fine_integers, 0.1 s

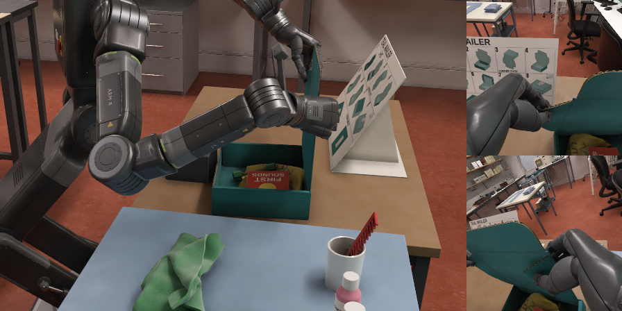R 380 -460 1007, 35 79 -50, 91 -41 0, 15, tips 14 27 124, 21 56 126, 4 58 125, -12 57 122, -28 55 110. L 475 -239 1013, -12 -56 -82, -99 13 5, 0, tips 14 -39 125, 21 -50 125, 4 -53 125, -12 -50 123, -27 -49 109. Base. Camera -210 -1507 1468, 33 84 -43, 94 -35 3
37952,-45958,100731,-19535,-12672,-11296,1510,1436,2692,12432,2146,5634,12578,368,5769,12511,-1204,5718,12180,-2791,5483,10954,47475,-23901,101312,17325,-19494,4937,0,1395,-3856,12459,2057,-4986,12533,381,-5301,12534,-1244,-5003,12251,-2702,-4936,10882,0,0,0

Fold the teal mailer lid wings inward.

37974,-45896,100703,-19545,-12649,-11300,1221,1526,2890,12455,2146,5634,12478,370,5777,12509,-1201,5704,12182,-2770,5389,10927,46892,-23993,101320,18565,-18439,5318,0,1789,-6380,11361,1967,-4007,12140,392,-4863,12320,-1212,-4431,11928,-2705,-4998,10871,15,14,3
